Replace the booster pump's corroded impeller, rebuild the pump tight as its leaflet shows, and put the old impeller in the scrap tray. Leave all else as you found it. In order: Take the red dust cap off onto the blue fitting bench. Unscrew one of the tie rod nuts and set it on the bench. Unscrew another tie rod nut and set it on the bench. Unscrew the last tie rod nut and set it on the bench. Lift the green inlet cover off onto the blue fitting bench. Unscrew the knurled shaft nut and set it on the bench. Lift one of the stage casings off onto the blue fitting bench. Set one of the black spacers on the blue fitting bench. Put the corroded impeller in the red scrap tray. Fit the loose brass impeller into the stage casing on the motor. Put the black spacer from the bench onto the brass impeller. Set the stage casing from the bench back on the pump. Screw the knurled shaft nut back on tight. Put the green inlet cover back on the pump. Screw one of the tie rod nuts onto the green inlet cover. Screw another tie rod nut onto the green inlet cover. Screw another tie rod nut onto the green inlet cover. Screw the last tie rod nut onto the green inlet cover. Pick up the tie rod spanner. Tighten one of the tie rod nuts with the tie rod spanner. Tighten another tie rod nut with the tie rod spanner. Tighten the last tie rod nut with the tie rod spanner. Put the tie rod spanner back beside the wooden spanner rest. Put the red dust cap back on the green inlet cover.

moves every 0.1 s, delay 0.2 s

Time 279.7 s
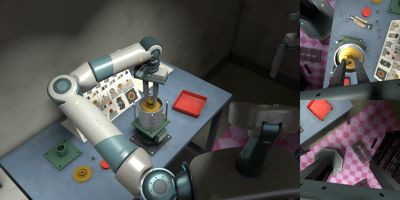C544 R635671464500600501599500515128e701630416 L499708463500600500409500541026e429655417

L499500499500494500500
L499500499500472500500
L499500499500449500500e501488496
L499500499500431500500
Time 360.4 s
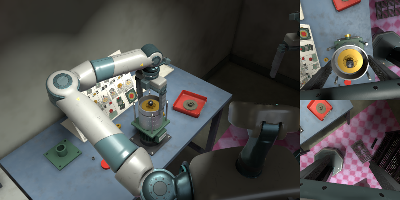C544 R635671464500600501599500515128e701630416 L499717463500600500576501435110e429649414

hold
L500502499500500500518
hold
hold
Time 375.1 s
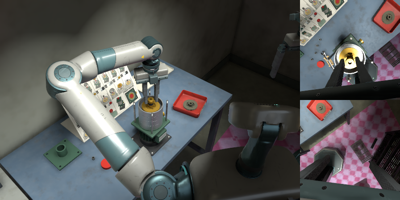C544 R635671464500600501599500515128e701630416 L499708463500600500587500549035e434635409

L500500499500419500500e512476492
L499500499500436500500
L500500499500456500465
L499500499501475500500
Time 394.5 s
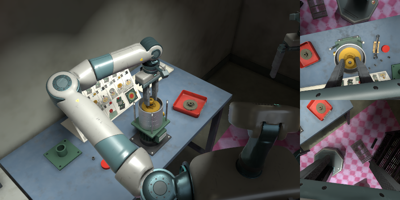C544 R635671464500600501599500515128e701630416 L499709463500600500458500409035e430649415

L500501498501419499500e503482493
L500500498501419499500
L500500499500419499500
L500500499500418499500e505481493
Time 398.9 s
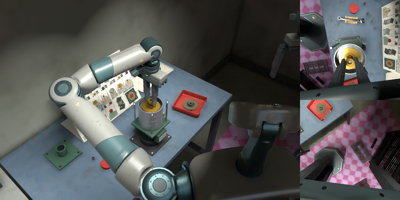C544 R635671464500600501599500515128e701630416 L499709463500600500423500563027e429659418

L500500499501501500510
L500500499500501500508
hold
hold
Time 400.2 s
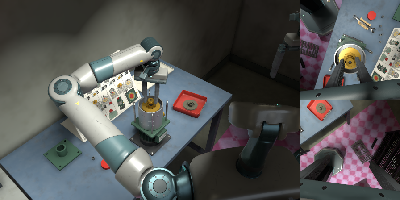C544 R635671464500600501599500515128e701630416 L499709463500600500400500506035e429656417

hold
hold
hold
L500500499500502500500
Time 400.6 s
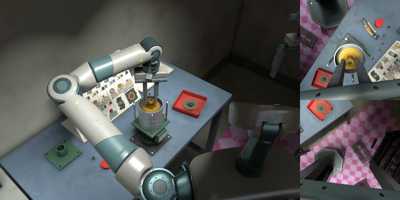C544 R635671464500600501599500515128e701630416 L499709463500600500400500491027e429654417

L500500499500513500500
L500500499500525500500
L500500499500526500500
hold
hold
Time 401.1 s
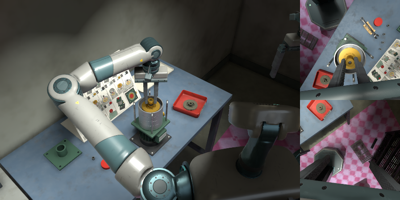C544 R635671464500600501599500515128e701630416 L499709463500600500400500504027e429656417

hold
hold
hold
L500501499500514500500
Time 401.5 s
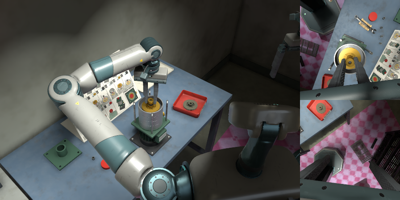C544 R635671464500600501599500515128e701630416 L499709463500600500401500515027e429656417

L500501499500525500500
L500501499500526500500
hold
hold
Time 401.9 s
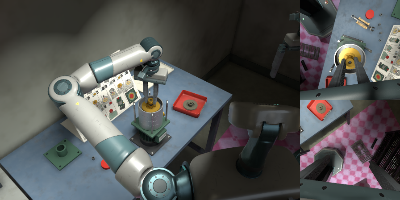C544 R635671464500600501599500515128e701630416 L499709463500600500406500535026e429657418

hold
hold
hold
L500501499501515500500e500498499
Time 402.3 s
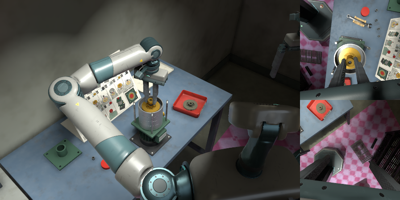C544 R635671464500600501599500515128e701630416 L499709463500600500407500538025e429658418

L500501499501526500500
L500501499500527500500
L500501499500519500500
hold
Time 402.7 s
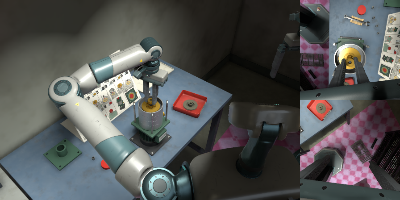C544 R635671464500600501599500515128e701630416 L499709463500600500415500553025e429658418

hold
hold
hold
L500501499500502500514
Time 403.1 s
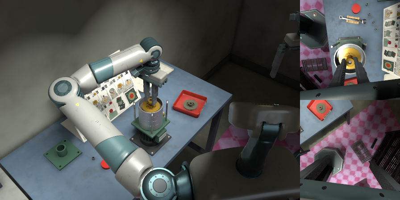C544 R635671464500600501599500515128e701630416 L499709463500600500419500559025e429658418

hold
hold
hold
hold
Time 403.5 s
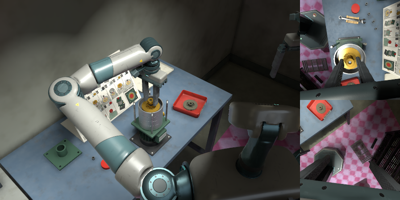C544 R635671464500600501599500515128e701630416 L499709463500600500420500560039e429658418

hold
L499489498500496500500
L496478496500490500500
L484470488501477500500
L469470477500464500503
L452479466500454500500e466489453
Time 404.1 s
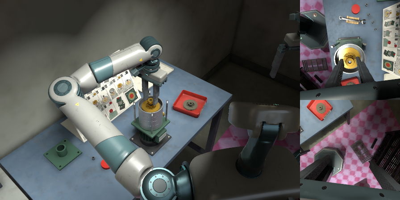C544 R635671464500600501599500515128e701630416 L499706463500600500417500556039e429656417

L440490459500449500503e458497441
L432502459500447500500e455506435
L428512461500447500504e456516433
L426522468499447500500e460523435
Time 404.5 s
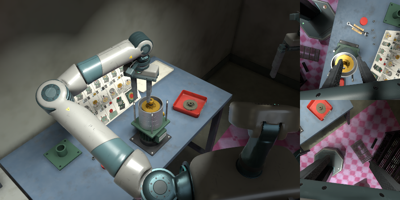C544 R635671464500600501599500515128e701630416 L485699454500600501401500514045e418654401

L426530475499447500503e465528438
L427537482499446499500e471530443
L428541487500446500504
L429544491500447500500
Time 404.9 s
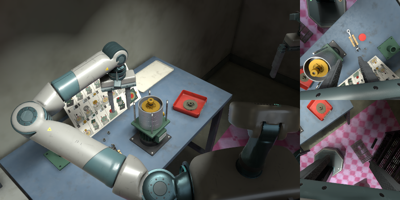C544 R635671464500600501599500515128e701630416 L460707444500600501412501453052e406662382

L429546492500447500504
L429547494500447500500
L429547494500447500503
L429547494500447501500
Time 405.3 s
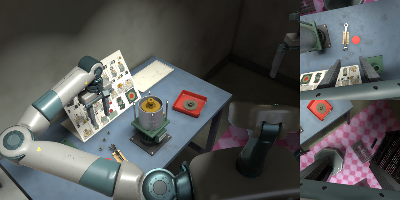C544 R635671464500600501599500515128e701630416 L442719442501600500444501417060e401671368

L429547494500447501500
L429547494500447501500
L430547495500446501500
L434549495500446501500
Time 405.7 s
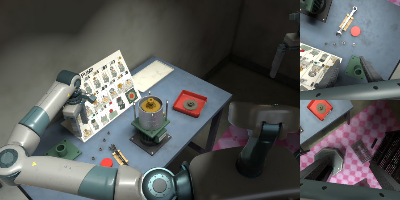C544 R635671464500600501599500515128e701630416 L418734440501600500504500400063e399678358

L440551496500447501500
Re499500500 L456550497501451501500e499507494
L472546498501457501500
L486532499501469501500
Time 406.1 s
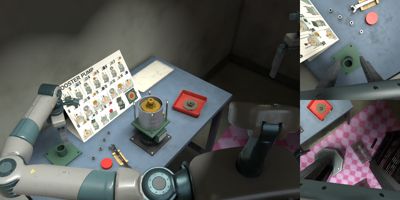C544 R635671464500600501599500515128e701630416 L401747439501600499551499414063e398682354

L495518500
hold
hold
hold
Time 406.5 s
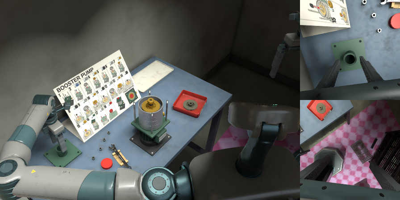C544 R635671464500600501599500515128e701630416 L396757438500600500575500434063e398682354

hold
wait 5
L501509499
L502519499500501500500
L502527499
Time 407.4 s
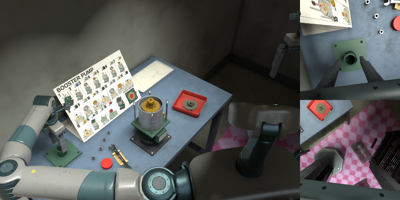C544 R635671464500600501599500515128e701630416 L396757439500600500576500435063e398682354

L501530500
L501526499
L501520499
L501513499
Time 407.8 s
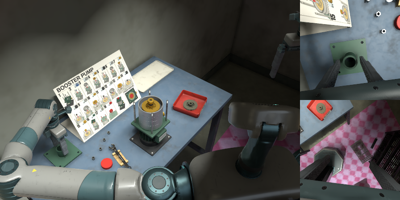C544 R635671464500600501599500515128e701630416 L396766439500600500576500434063e398684355

hold
hold
hold
hold
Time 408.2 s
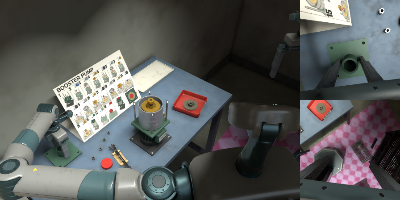C544 R635671464500600501599500515128e701630416 L396769439500600500576500434063e398685355

L501501500500500500460
L501501500500500500460
L500501500500500500460
L500501499500500500490
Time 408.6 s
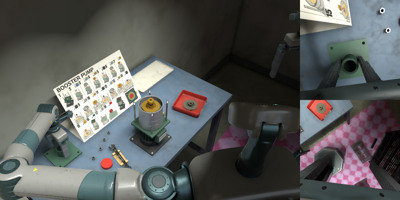C544 R635671464500600501599500515128e701630416 L396769439500600500576500434046e398685356

L500501499500500500490
L500501499500500500490
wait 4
L500501499501500500500
hold
hold
hold
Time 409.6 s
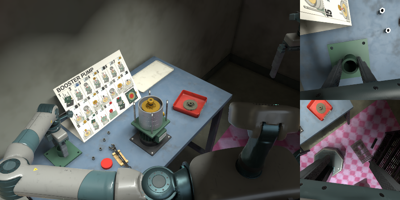C544 R635671464500600501599500515128e701630416 L396769439500600500575500434046e398685356

L502486499
L506471498
L516454496
L527441493
L538435490
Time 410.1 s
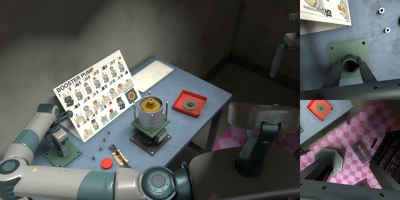C544 R635671464500600500599500515128e701630416 L396766438500600500575500434046e398684354

L543436488
L546437487500500500500
L547439487
L548440487
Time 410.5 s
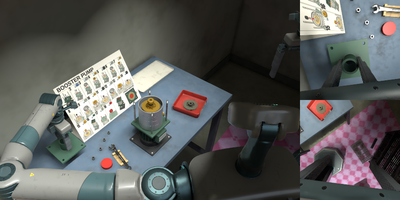C544 R635671464500600501599500515128e701630416 L409746435500600501575500434046e398682351

L549441486e501486506
L549441486e501483508
L548441486e502481513
L548441487e503478517
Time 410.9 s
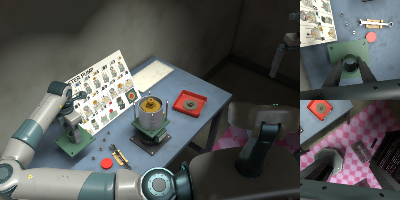C544 R635671464500600501599500515128e701630416 L421731432500600500576500435046e398678352

L548441487e504477521
L550442489e505474524
L551443490e507471528
L554447496e510466534
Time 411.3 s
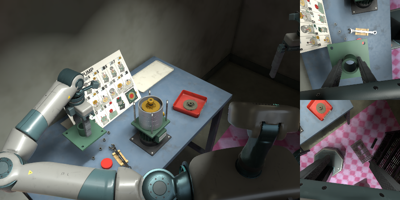C544 R635671464500600500599500515128e701630416 L435715429500600500576500434046e399672357

L557451503e514461541
L561459514
L563466523500499500500
L563476531
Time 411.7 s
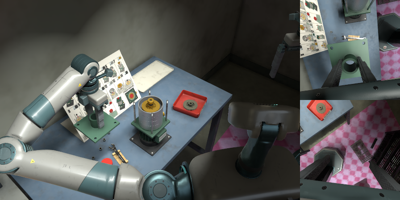C544 R635671464500600501599500515128e701630416 L451700428500600500576500434046e402662368

L562483538
L560490542e534470560
L559493545e537473559
L558495546e540476558
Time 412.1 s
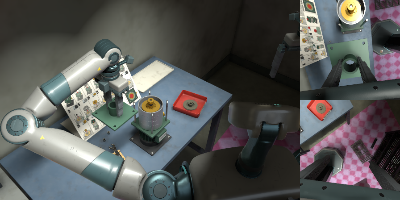C544 R635671464500600501599500515128e701630416 L471693439500600500576500435046e411652386

L558497547e543479557
L557501546e544483555
L554507544e543489551
L543517534e532498540
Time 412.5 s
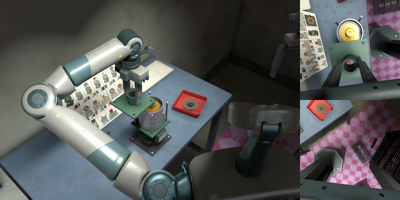C544 R635671464500600501599500515128e701630416 L486693451500600500576500435046e423646403

L529525522e520506528
L515522511e509508515
Le503506507
hold
